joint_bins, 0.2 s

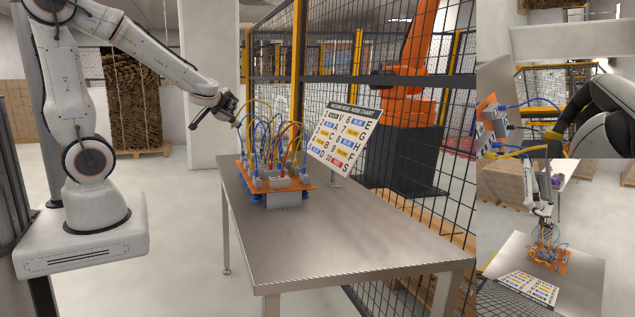R joints -13 -10 135 -66 -46 17, 556 266 1188, 76 23 -60, -9 96 25, 0, tips 26 53 151, 25 81 158, 9 64 89, -14 61 80, -32 60 72. Torso joints 588. Base. Camera 199 -790 1368, 31 91 -28, 95 -32 -1

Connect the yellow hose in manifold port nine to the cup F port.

98 138 125 188 155 67 0 127 128 128 127 127 127 128 128 128 128 128 128 128 128 128 128 128 128 128
